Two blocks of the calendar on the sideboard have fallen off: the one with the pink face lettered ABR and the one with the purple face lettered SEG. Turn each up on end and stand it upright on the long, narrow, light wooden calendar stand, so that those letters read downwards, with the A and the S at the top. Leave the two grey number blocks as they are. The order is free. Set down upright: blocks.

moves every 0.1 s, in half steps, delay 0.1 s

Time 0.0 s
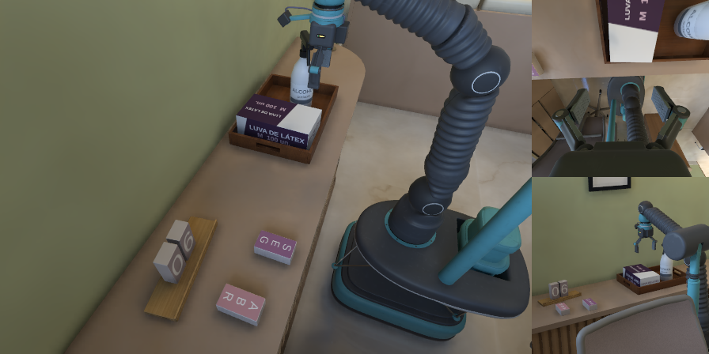C548 R531593410500600500536500593096e614582395

hold
R500502491501492503500
R497506477502480505500
R494512454505458509500
R489520432509434510500
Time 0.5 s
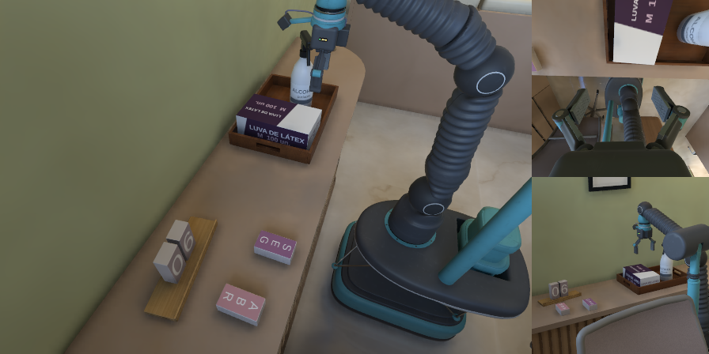C548 R531594405496600502521499598096e617582394

R488526409513416515500
R485530397517406516497
R485532391521400516500
R483536390525398513491
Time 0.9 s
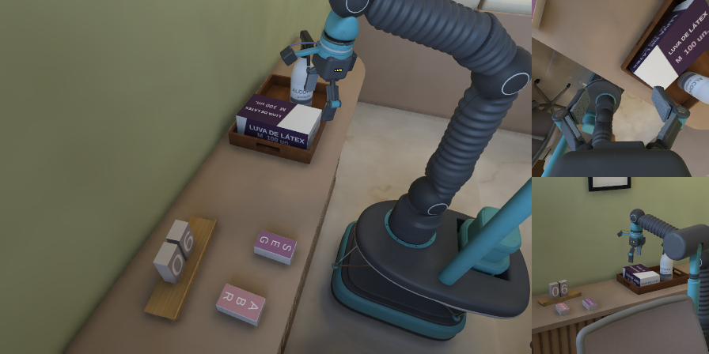C548 R528601385483598508457486589096e626581393

R483536390530398511500
R481538391533398510492
R481538391537400510500
R481540391541402507494
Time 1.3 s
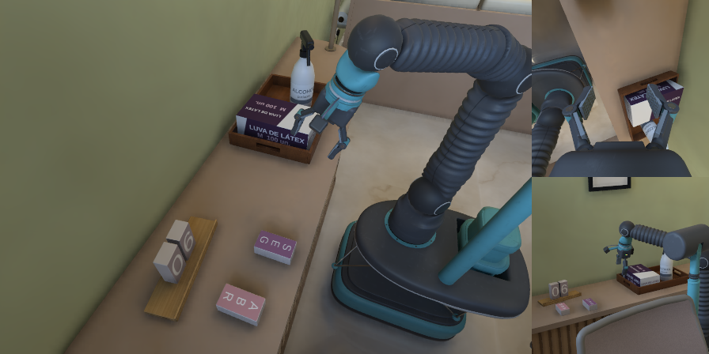C548 R524609361468594514411465531082e627581393

R480544393545404507500
R479548394549406504494
R477552398553408504500
R473556403556410501500
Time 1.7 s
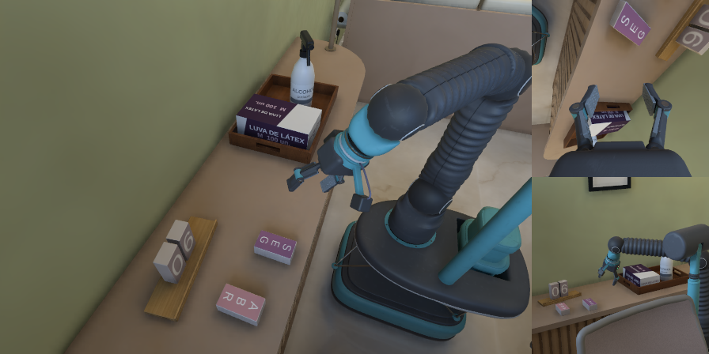C548 R520619339453586519418466455071e621582388

R475558419555416500500
R475560438553426499500
R479552462544442500500
R486540483531460499500
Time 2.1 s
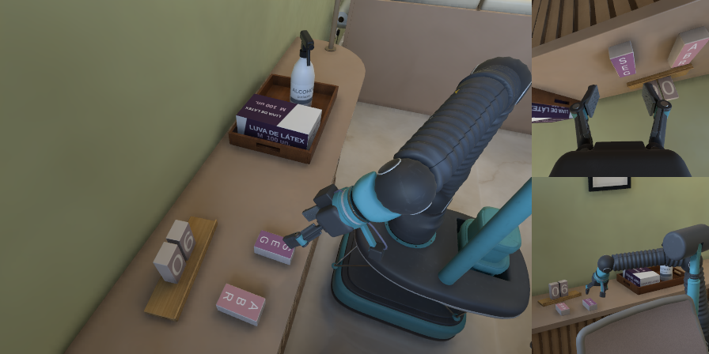C548 R515631325442578523455493411070e616583381

R493522497517478501500
R496508500506492501500
hold
hold
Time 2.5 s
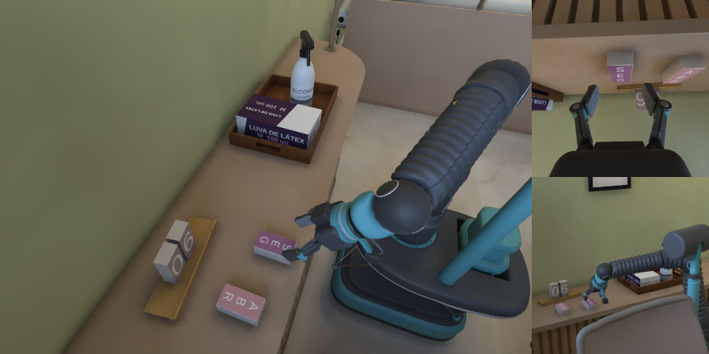C548 R514633324440577523464500407071e616583380

R499502502
R497510503
R492520503
R487530505
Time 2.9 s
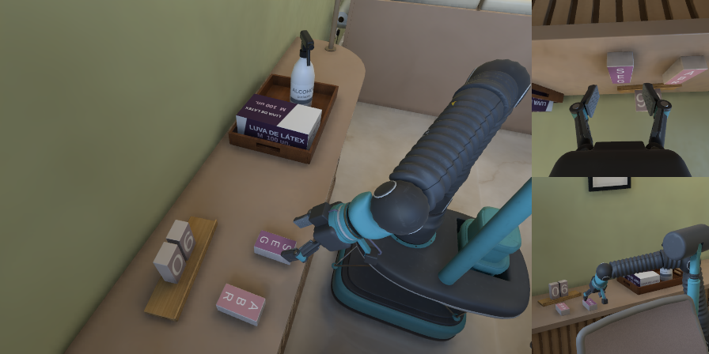C548 R513636325440577523464500407070e615583380

R486536507
R487538505
R489532504
R492522503
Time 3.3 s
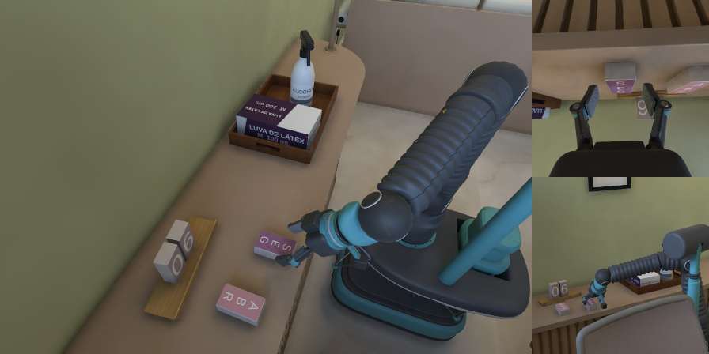C548 R510643326440577523464500407071e613583379

R494514504
R497508501
hold
hold
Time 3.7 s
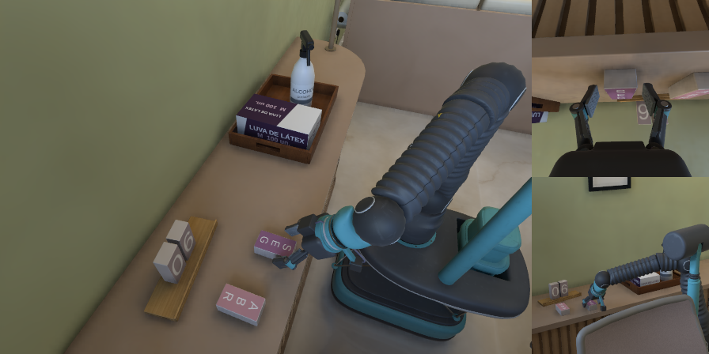C548 R509645326440577523464500407071e613583379

R500498500500500500460
R500498500500500500460
R500500500500500500460
hold
R500500500500500500460
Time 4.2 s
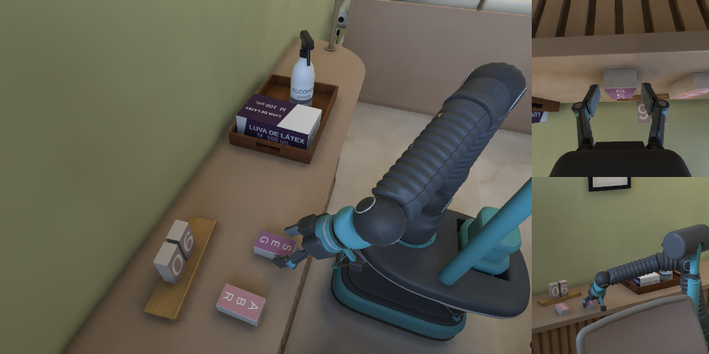C548 R509645326440577523464500407046e613583379

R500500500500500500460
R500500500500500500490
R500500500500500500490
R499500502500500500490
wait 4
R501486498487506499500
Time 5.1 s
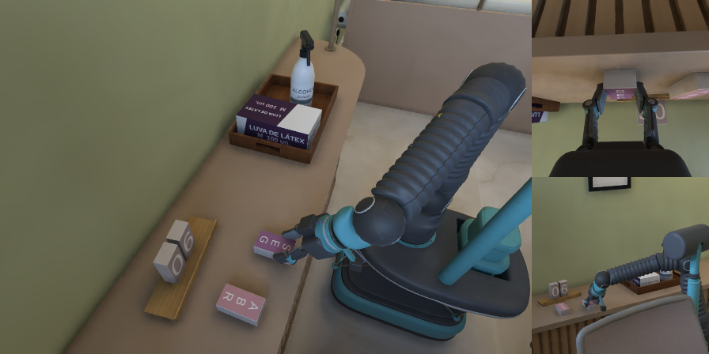C548 R509645326440577523464500407045e613583378

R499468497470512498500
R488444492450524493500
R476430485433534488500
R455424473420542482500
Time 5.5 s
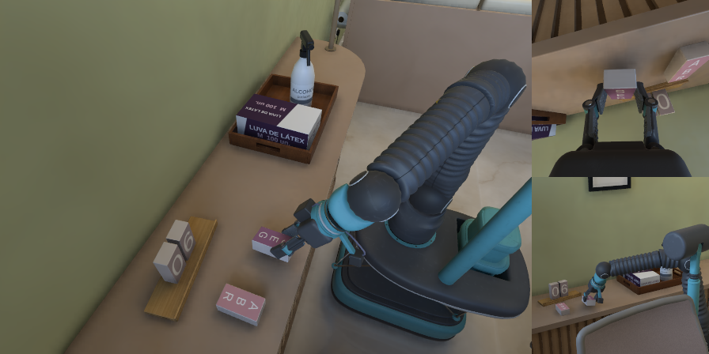C548 R507635324447585506448473419045e613583381

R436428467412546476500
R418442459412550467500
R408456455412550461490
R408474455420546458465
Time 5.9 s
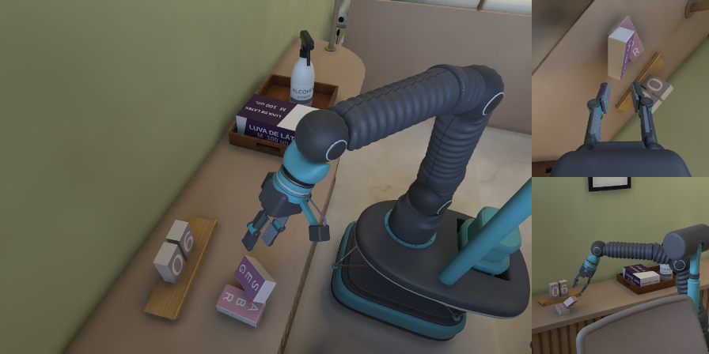C548 R491622316462586467418452469035e598587378

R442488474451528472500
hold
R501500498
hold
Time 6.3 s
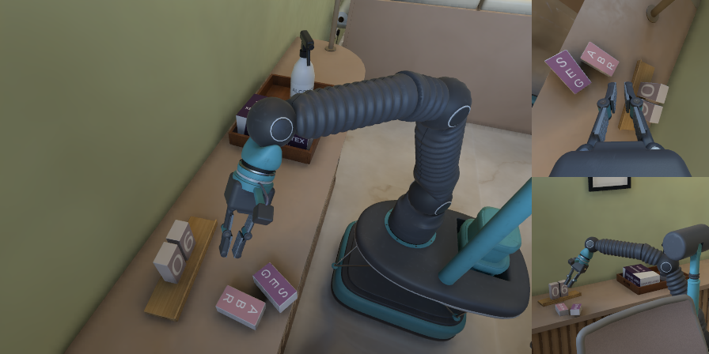C548 R484621312468582453409459489000e590590377

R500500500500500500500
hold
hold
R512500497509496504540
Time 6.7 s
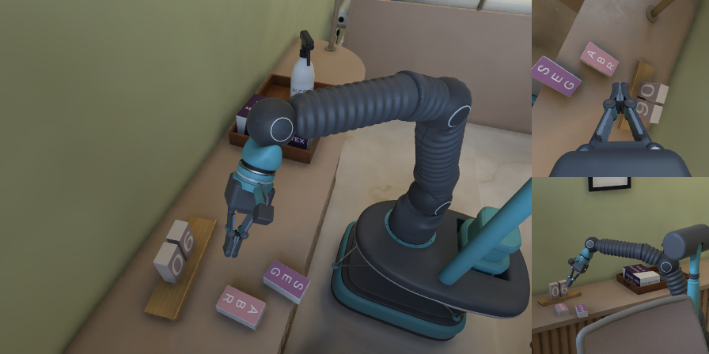C548 R484621312468582453409459489000e590590377

R528500491520492509540
R551500483537484516540
R569504478552478521540
R587506473566472525540
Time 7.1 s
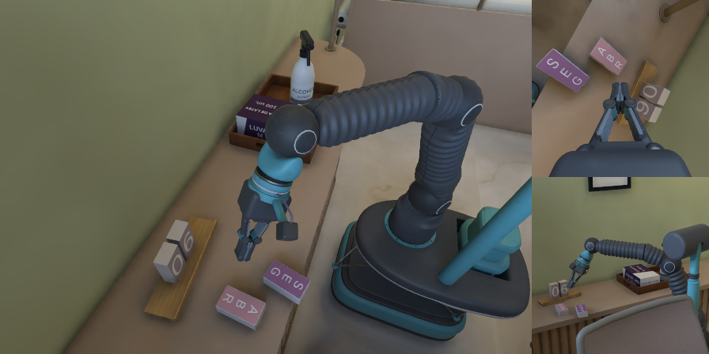C548 R493621309463588470416455469005e597588375

R594512470573470524540
R594522472577470519540
R585534476577470514529
R561548486573472508500
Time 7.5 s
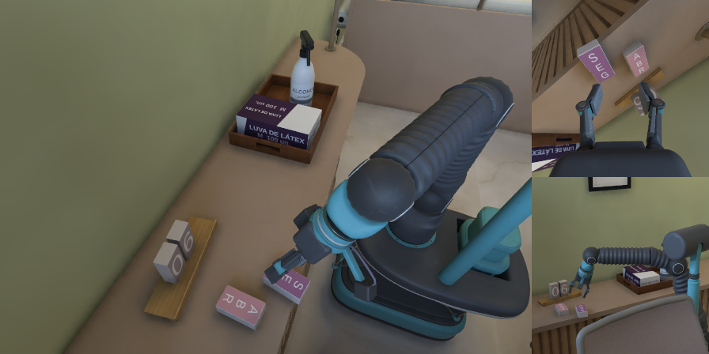C548 R513626303451587509434471431070e606586369

R537556495566476505500
R513552501549484502500
R503534503532490501500
R498516505516496498500
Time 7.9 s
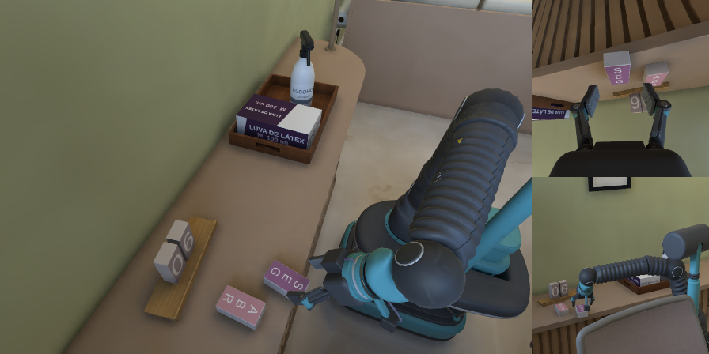C548 R517635303446577534445498416070e605588362

hold
R499500502500500500500
hold
hold
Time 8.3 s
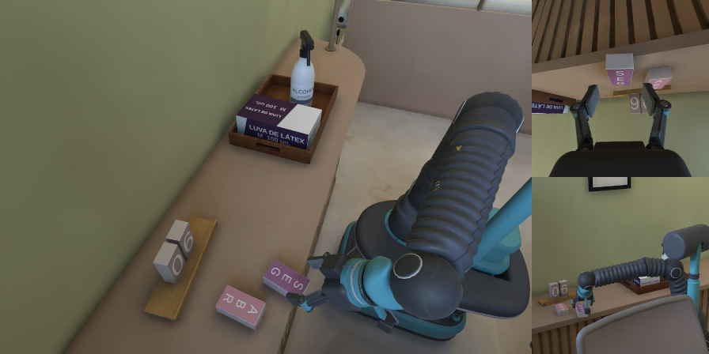C548 R517636303446577535446500416070e605589361

R497508501
R494520504
R490530507
R488534508
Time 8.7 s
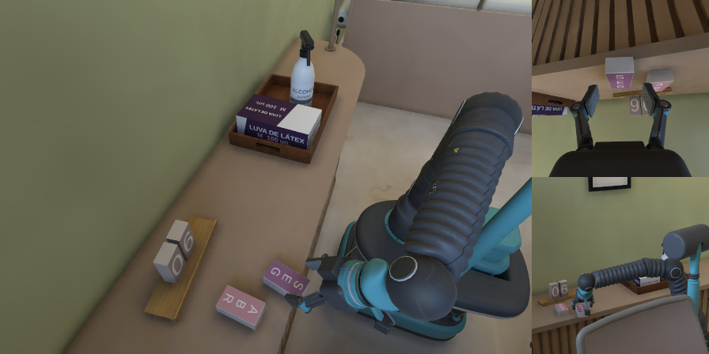C548 R516640304446577535446500416070e604589361

R488536508
R490532507
R493522506
R496514505
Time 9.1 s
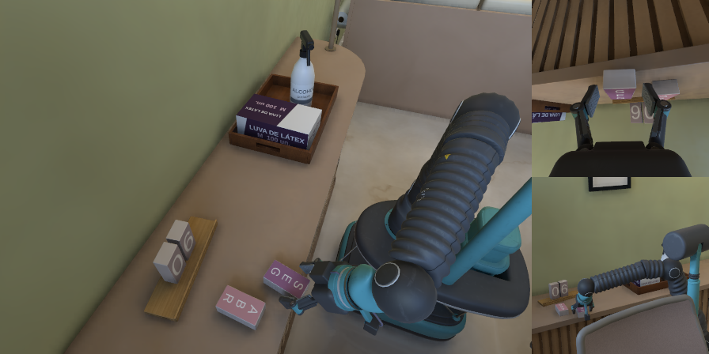C548 R514646305446577535446500416070e603589361

hold
R500502500
hold
R500500500500500500460
R502500501500500500460
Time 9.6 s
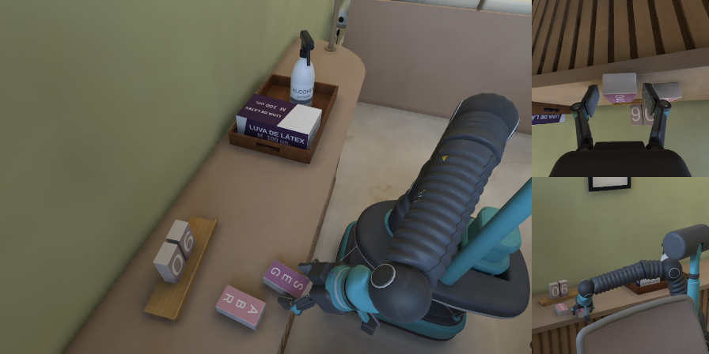C548 R513647306446577535446500416070e603589361

R500500500500500500460
hold
hold
R502500501500500500460
R502500501500500500460
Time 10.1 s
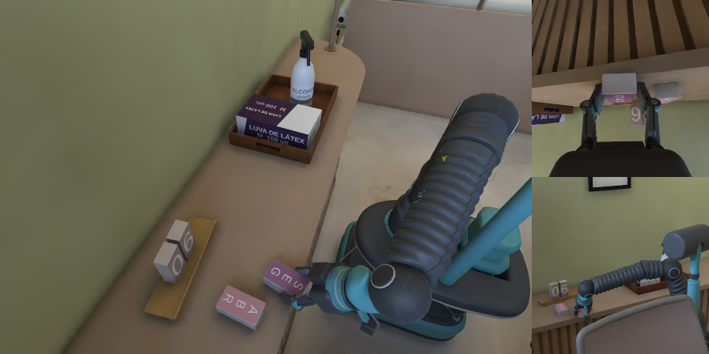C548 R513647306446577535446500416045e603589361

R500500500500500500490
R500500500500500500490
R500500500500500500490
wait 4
R500486500487504499500
R496468498472510499500
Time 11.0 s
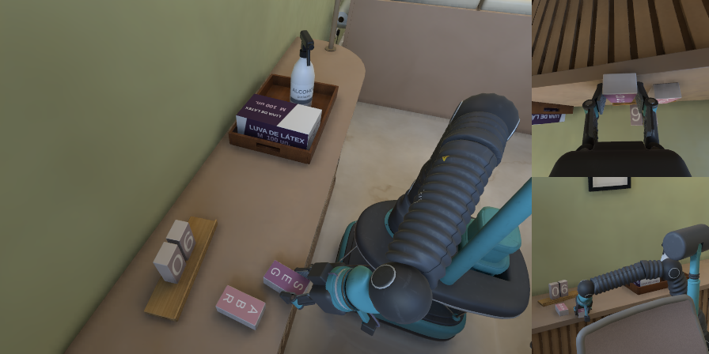C548 R513646305447579532444495417045e603589362

R484444497452520499500
R470428493434528495500
R450422489419536490500
R432424485413540483500
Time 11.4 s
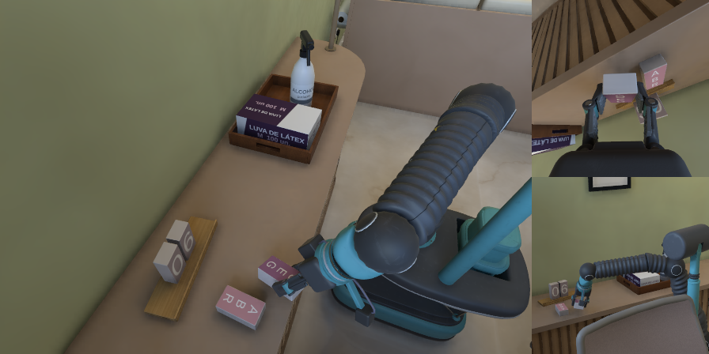C548 R507633304454589505429467438045e603587368

R415434484412542476500
R404444486412544472500
R396460487415544464500
R393470490418540459500
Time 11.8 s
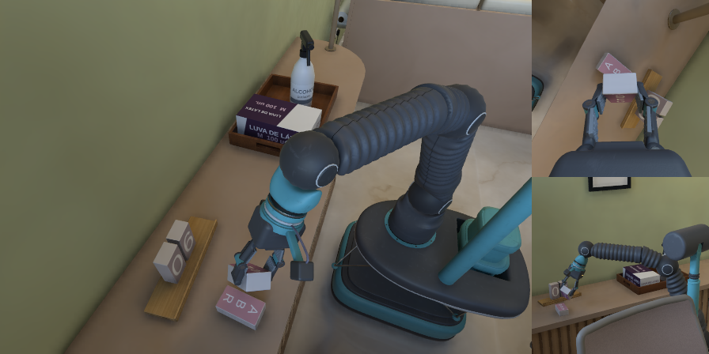C548 R488621300468587461408461489045e588592370

R389484494424534455500
R388496501434530457500
R390514506452520465500
R398524514467512476500
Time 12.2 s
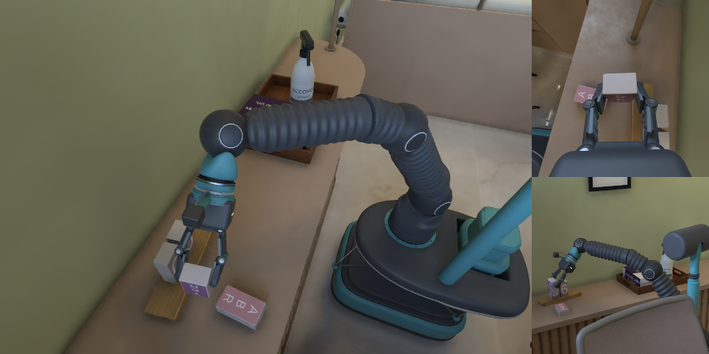C548 R465619300480569430402493520045e565605371

R413536518482506487500
R431538522
R454532519
R472524514
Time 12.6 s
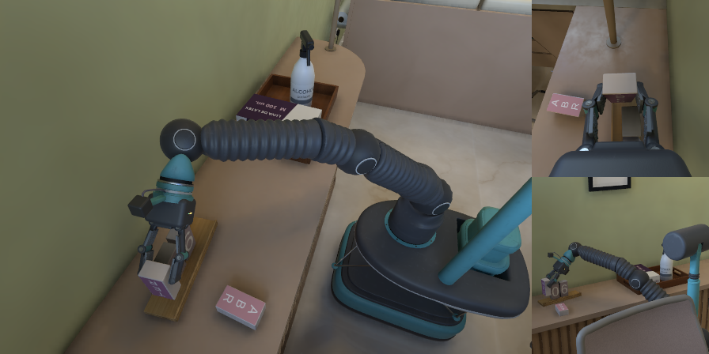C548 R450626304483564425403500523045e549621371

R489510506
hold
R502500501
hold
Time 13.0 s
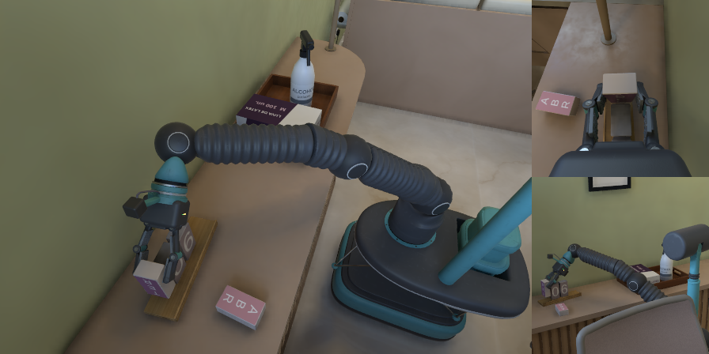C548 R449628305482564425403500523045e547622372

hold
R500504500
R500510500
R501518498
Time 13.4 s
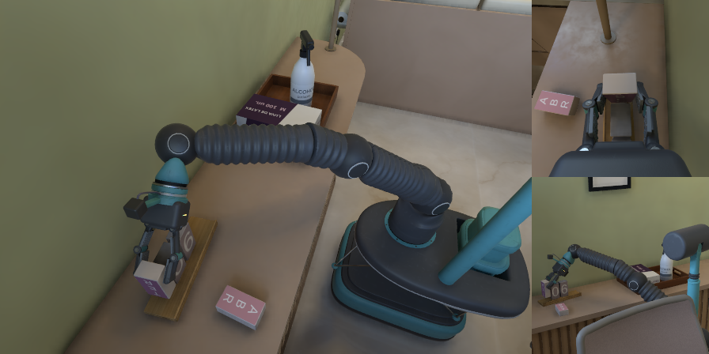C548 R449629305482564425403500523045e548621372

R502520501
R500520500
R500516500
R500512500
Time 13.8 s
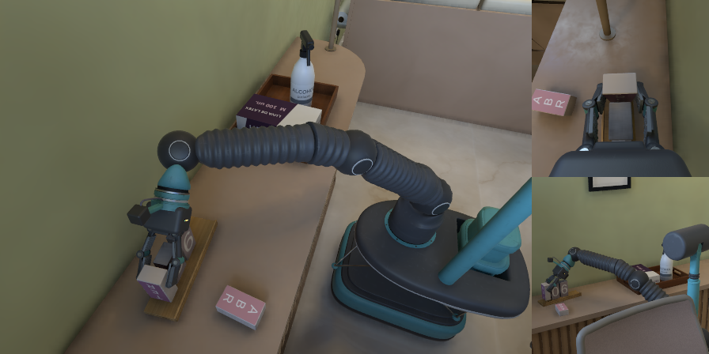C548 R449633305482564425403500523045e550619372

R500506500
hold
R502500501
hold
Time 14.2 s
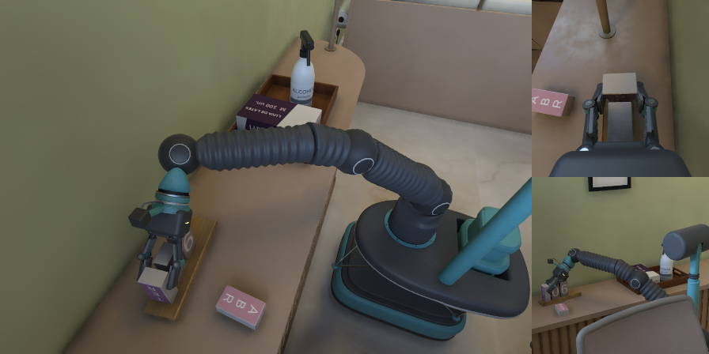C548 R449634305482564425403500523045e550619372

hold
R500500500500502500525
hold
R500498500500500500500
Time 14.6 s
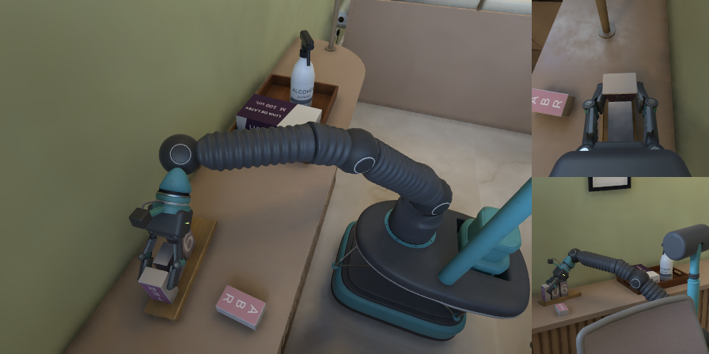C548 R449634305482564426403500524045e551618372

hold
hold
hold
hold
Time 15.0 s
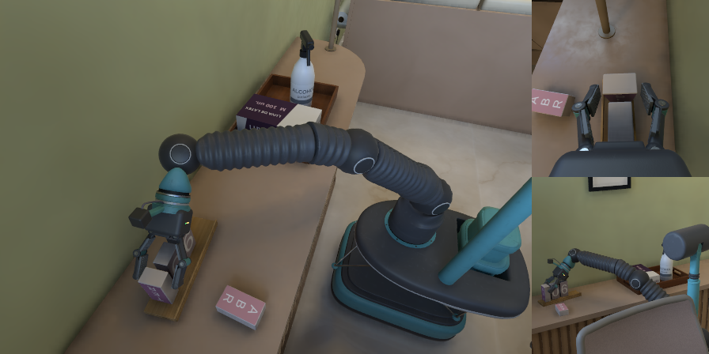C548 R449634305482564426403500524070e550619372

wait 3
R502488510509496509500
R509472519521490518500
R525446527535480529500
R543434530550470540500
